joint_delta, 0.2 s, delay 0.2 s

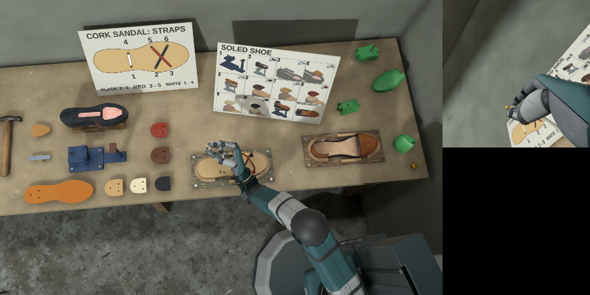R joints 72 40 115 -95 78, 292 -586 214, 80 -53 29, -60 -66 45, 0, tips 15 36 124, 16 57 125, 7 45 63. Torso joints 481. Base. Camera 394 -233 1482, -10 -26 -96, -93 36 0

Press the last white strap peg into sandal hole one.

R477501499505319500t505530486i506471484m500500500 B500500500
